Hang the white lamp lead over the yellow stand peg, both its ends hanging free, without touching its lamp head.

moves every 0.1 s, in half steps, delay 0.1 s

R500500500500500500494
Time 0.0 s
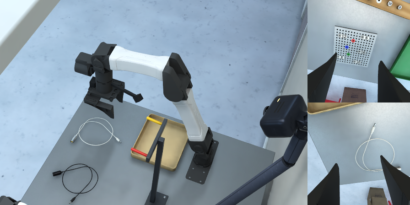C550 R492856534500600500463500407075 L437856395500600500463500407075

R497504494500492500500
R491508487500480500486
R485514476500464500500
R477522466500448500487
R472528459500436500500
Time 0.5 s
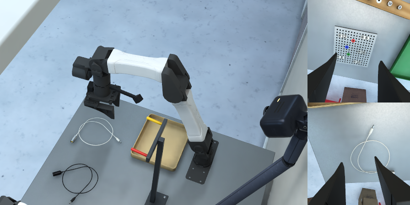C550 R489858530500600500483500401042 L437856395500600500463500407075

R471530455502430500490
R471538455502428500500
R469552455500428498500
R474558462500438498500
R480554471500454500500
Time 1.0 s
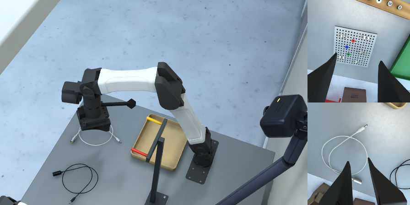C550 R482868520500600500538500407032 L437856395500600501463500407075

R488540482500472500500
R494522491500486500497
hold
hold
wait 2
R502520500498502502500
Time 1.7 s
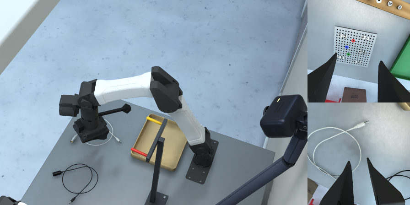C550 R481873517500600500549500413029 L437856395500600500463500407075

R504538497
R504548497499504504500
R502548500499504504500
R500544498
R500534498
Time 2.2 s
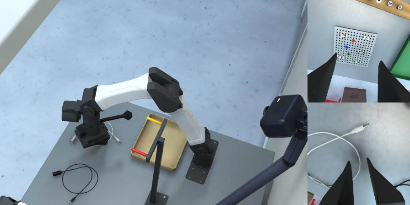C550 R481883517497600499547500412029 L437856395500600500463500407075

R500522500
hold
hold
R500508498498500500471
hold
hold
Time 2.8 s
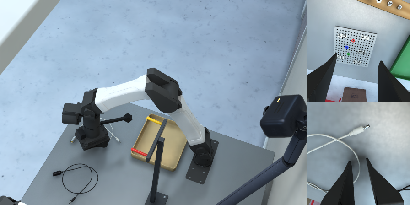C550 R482885516497600498547499412006 L437856395500600500463500407075

hold
R496492503
R496466503500500502500
R492432502500496508500
R488400500498490521500
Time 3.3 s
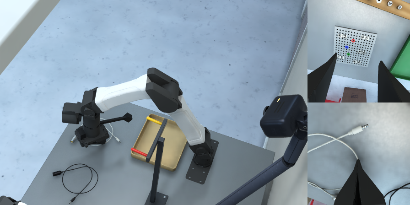C550 R481881517497600498547499412000 L437856395500600500463500407075

R486382503498486529500
R489374504496484533500
R491372504494484534500
R490372502492484534500
R488372502492484534500
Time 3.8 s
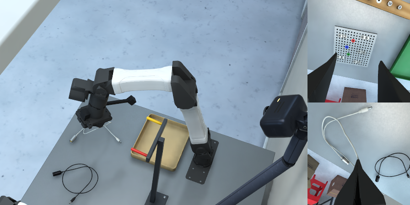C550 R478854517474596493556509417000 L437856395500600500463500407075

R489370504492484532500
R492370502490484533500
R499372496490484533500
R509376486490484533500
R521384473490484531500
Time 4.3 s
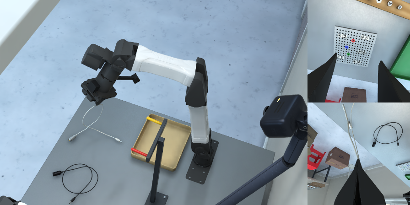C550 R476824517450585482562520424000 L437856395500600500463500407075

R536392456487484529500
R554406441489484527500
R568420430489486525500
R574436422490488522500
R578446418490490520500
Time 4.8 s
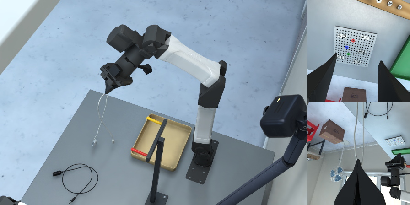C550 R487801505436570468565528430000 L437856395500600500463500407075

R579448413490490520500
R572450419489490518500
R560458431491492516500
R543470451494494511500
R524484475
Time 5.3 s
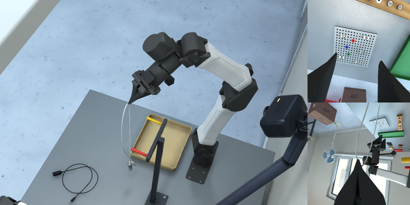C550 R503790486430557458567532433000 L437856395500600501463500407075

hold
hold
hold
hold
hold
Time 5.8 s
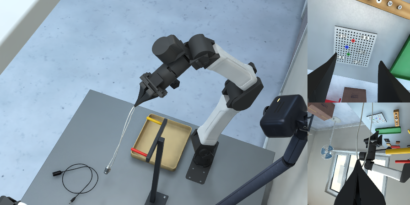C550 R505789484430556456567532433000 L437856395500600501463500407075

hold
hold
hold
hold
hold
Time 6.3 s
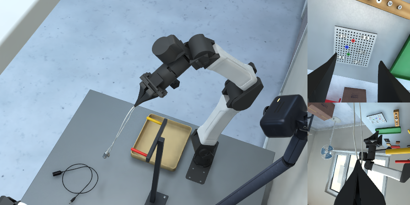C550 R505789484430556456567532433000 L437856395500600501463500407075

hold
hold
hold
hold
hold
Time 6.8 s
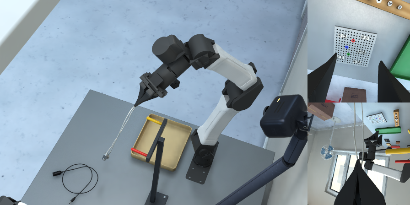C550 R505789484430556456567532433000 L437856395500600501463500407075

hold
hold
hold
hold
hold
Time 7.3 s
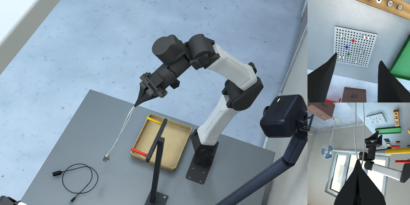C550 R505789484430556456567532433000 L437856395500600501463500407075

hold
hold
hold
hold
hold
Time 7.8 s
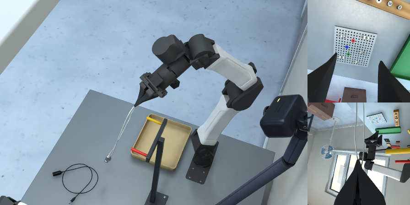C550 R505789484430556456567532433000 L437856395500600501463500407075

hold
hold
hold
hold
hold
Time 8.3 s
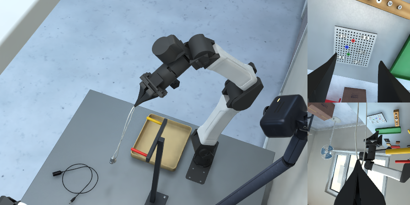C550 R505789484430556456567532433000 L437856395500600501463500407075

hold
hold
hold
hold
hold
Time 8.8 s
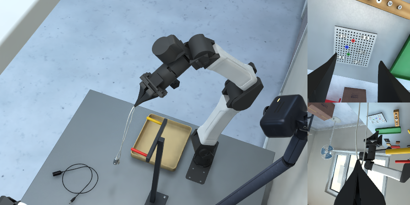C550 R505789484430556456567532433000 L437856395500600501463500407075

hold
hold
hold
hold
hold
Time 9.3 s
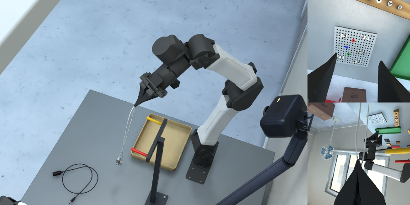C550 R505789484430556456567532433000 L437856395500600501463500407075

hold
hold
hold
hold
hold
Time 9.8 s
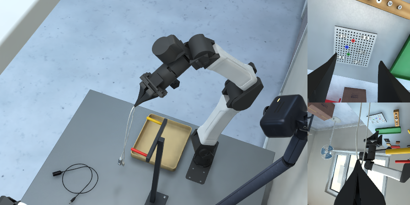C550 R505789484430556456567532433000 L437856395500600501463500407075

hold
hold
hold
hold
hold
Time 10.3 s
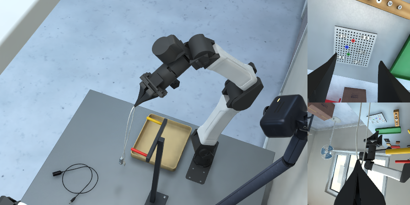C550 R505789484430556456567532433000 L437856395500600501463500407075

R508498498
R515496495
R523496493
R527498493
R531500490
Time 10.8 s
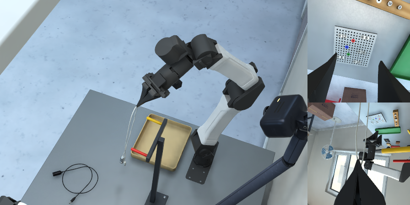C550 R508789483429556457567532433000 L437856395500600500463500407075

R534504487
R536506487
R538510488
R535514491
R531518492
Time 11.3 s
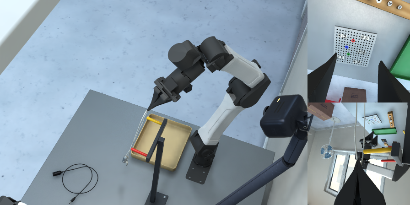C550 R516790481429556457567532433000 L437856395500600501463500407075

R527516493
R523512493
R517512495
R510514498
R504516501
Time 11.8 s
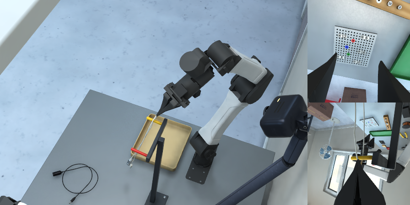C550 R522794479429556457567532433000 L437856395500600501463500407075

R500514502
R498510502
hold
R500502500
hold
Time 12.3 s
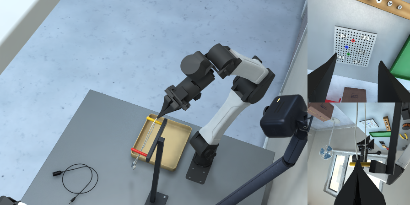C550 R522796479429556457567532433000 L437856395500600501463500407075

hold
hold
hold
hold
hold
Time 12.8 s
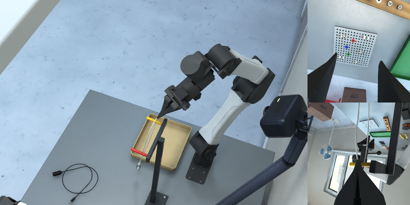C550 R522796479429556457567532433000 L437856395500600501463500407075

hold
hold
R500500500500502500514
hold
hold
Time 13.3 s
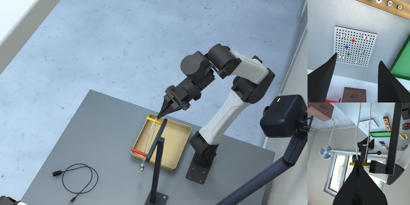C550 R522796479429556457566532433014 L437856395500600501463500407075

hold
R501498506500502500500
R503492518500506500500
R503486534500514500512
R495482556500522500500
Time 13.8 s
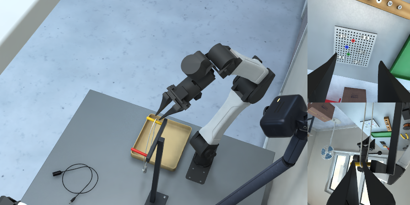C550 R523795481428556459565532431014 L437856395500600501463500407075

R482482575500526500526
R469484590498528500500
R462490585500526500508
R469492569500522500500
R481492547500514500500
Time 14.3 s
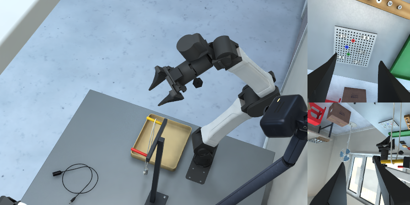C550 R517792499421556475549533419052 L437856395500600501463500407075

R489496525
hold
hold
hold
R500502498500500500500
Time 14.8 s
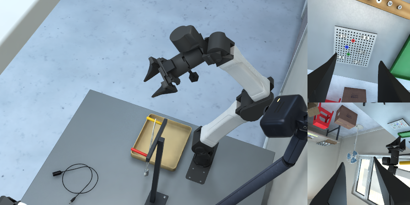C550 R515791504420556478545532417052 L437856395500600501463500407075

hold
hold
hold
hold
hold
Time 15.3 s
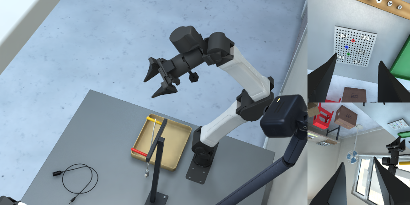C550 R515791503420556478545532417052 L437856395500600501463500407075

hold
hold
hold
hold
hold
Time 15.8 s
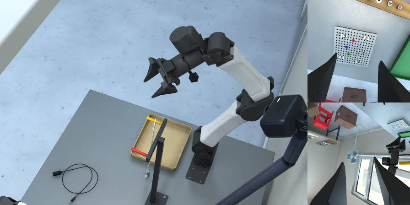C550 R515791503420556478545532417052 L437856395500600501463500407075

hold
hold
hold
hold
hold
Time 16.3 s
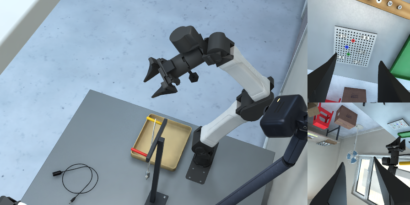C550 R515791503420556478545532417052 L437856395500600501463500407075

hold
hold
hold
hold
hold
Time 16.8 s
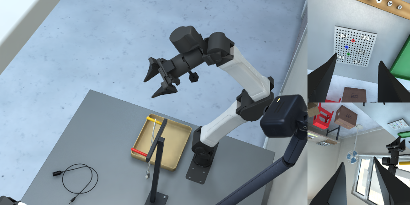C550 R515791503420556478545532417052 L437856395500600501463500407075

hold
hold
hold
hold
hold
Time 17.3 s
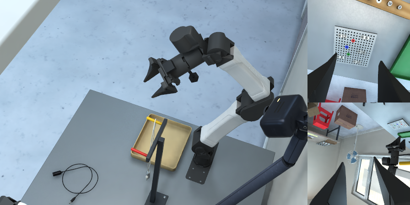C550 R515791503420556478545532417052 L437856395500600501463500407075

done
